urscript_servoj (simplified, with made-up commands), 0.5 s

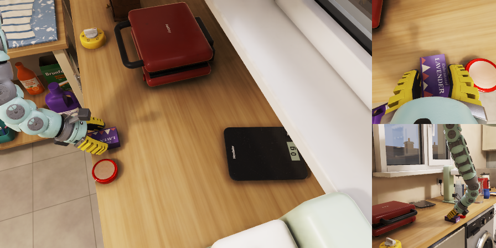R joints 72 0 10 7 87 -19 41, 330 -134 37, 67 -1 -75, -1 -100 0, 52. Torso joints 987. Camera 429 -544 667, 20 51 -84, 95 -31 3
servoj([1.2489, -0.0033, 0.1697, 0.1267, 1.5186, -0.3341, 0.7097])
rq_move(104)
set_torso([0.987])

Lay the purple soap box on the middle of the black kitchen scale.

servoj([1.2067, -0.0577, 0.1969, 0.2187, 1.4831, -0.3338, 0.9840])
rq_move(119)
